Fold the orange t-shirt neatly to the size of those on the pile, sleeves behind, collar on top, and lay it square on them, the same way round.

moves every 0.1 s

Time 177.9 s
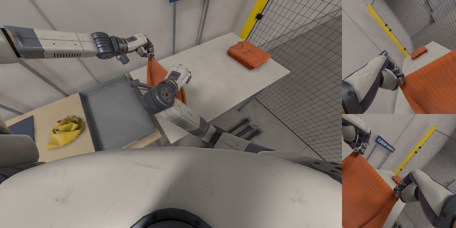C564 R506597339522585547536448577000t514540624i522550626m505551626r487547622l472549609e546624280 L474597381540585533435552445000t515462624i522450626m508450626r487453621l472451610e385536300 E500563

hold
hold
hold
hold
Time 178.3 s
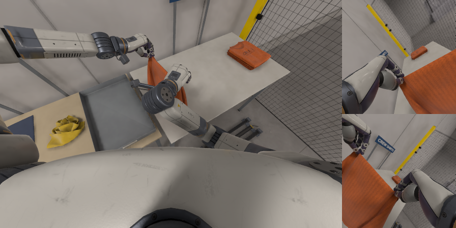C563 R506597339522585547536448577000t514540624i522550626m505551626r487547622l472549609e547624280 L474597382540585533435552445000t515462624i522450626m508450626r487453621l472451610e386536300 E500563

hold
hold
hold
hold
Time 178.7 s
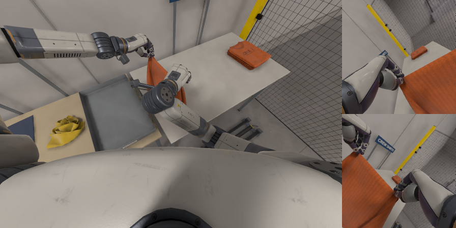C563 R506597339522585547536448577000t514540624i522550626m505551626r487547622l472549609e547624280 L474597381540585533435552445000t515462624i522450626m508450626r487453621l472451610e386536300 E500563

hold
hold
hold
hold
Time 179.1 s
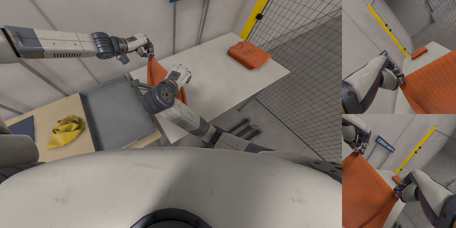C563 R506597339522585547536448577000t514540624i522550626m505551626r487547622l472549609e547624280 L474597381540585533435552445000t515462624i522450626m508450626r487453621l472451610e386536300 E500563

hold
hold
hold
hold
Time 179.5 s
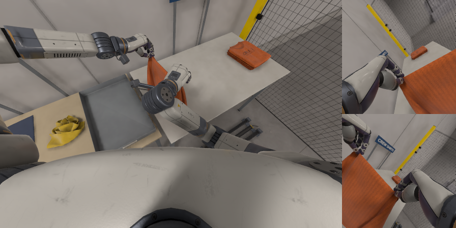C563 R506597339522585547536448577000t514540624i522550626m505551626r487547622l472549609e547624280 L474597381540585533435552445000t515462624i522450626m508450626r487453621l472451610e386536300 E500563

hold
hold
hold
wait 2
R501505501 L502505501
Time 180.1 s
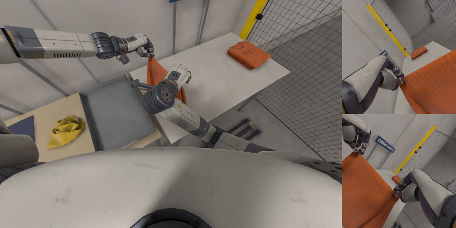C563 R506597339522585547536448577000t514540624i522550626m505551626r487547622l472549609e547624280 L474597381540585533435552445000t515462624i522450626m508450626r487453621l472451610e386536300 E500563

R502510503499501500500 L503510501
R504514504 L504514502500500501500
R505514504499501500500e503507488 L505514504
R505516503499501501500e503508485 L506516504499500501500
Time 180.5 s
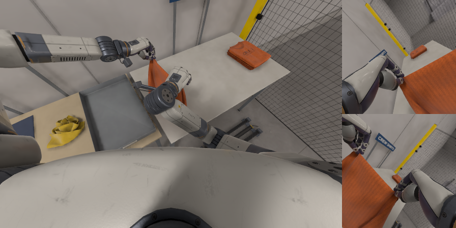C564 R508602340523586546537448577000t514540624i522550626m505551626r487547622l472549609e549626277 L475602382540586533434552445000t515462624i522450626m508450626r487453621l472451610e386541302 E500563

R506517503499502501500e502509482 L506517504
R506519504e505507485 L507518504500500501500
R507521505499501500500 L507521505500500501500
R508521507499501500500 L508521506499500501500
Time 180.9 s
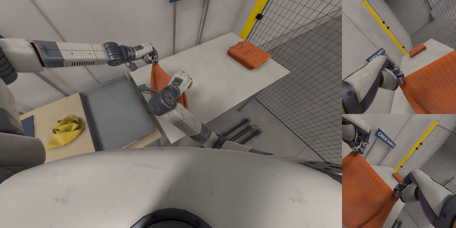C563 R510610342523586545539450577000t514540624i522550626m505551626r487547622l472549609e550629271 L478610384539586532434550444000t515462624i522450626m508450626r487453621l472451610e389547305 E500563

R509522507499502501500 L509522508499500501500
R510522508499502501500 L510522508499500501500
R511523508499502501500 L511523508
R511522508499502501500 L511522508499500501500
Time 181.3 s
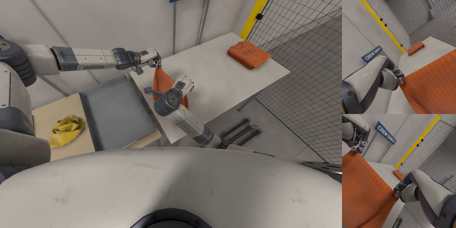C564 R514619345523587543542452577000t514540624i522550626m505551626r487547622l472549609e554630267 L482619387537587531433549444000t515462624i522450626m508450626r487453621l472451610e394552308 E500563

R511523509499502501500e512501496 L512523509499500502500
R512522510499502501500e516499501 L513521510
R513521510499502501500e516498502 L514521511499500501500
R515520510498502501500 L515520511499500501500
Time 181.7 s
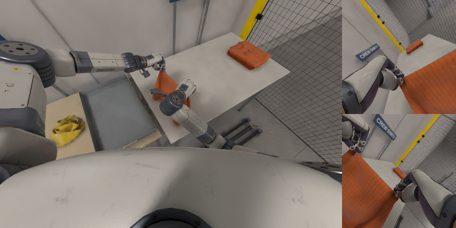C563 R519628348523588541544453576000t514541624i522550626m505551626r487547622l472549609e560630267 L487628391536589530432547443000t515462624i522450626m508450626r487453621l472451610e403557313 E500563

R515520511 L515520511
R514519511499501500500 L514519511500500501500
R513517510499502501500 L513517511500500502500
R513516510499502501500 L513516511499500502500
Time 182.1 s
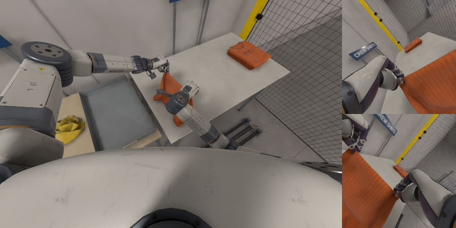C563 R525636353523589538547455576000t514541624i522550626m505551626r487547622l472549609e564630265 L493636396534589529431545443000t515462624i522450626m508450626r487453621l472451610e413561317 E500563

R513515510499501501500 L514516511
R513514510499501500500 L513514510
R513512509499502500500 L512513509499500501500
R511511508 L511511509
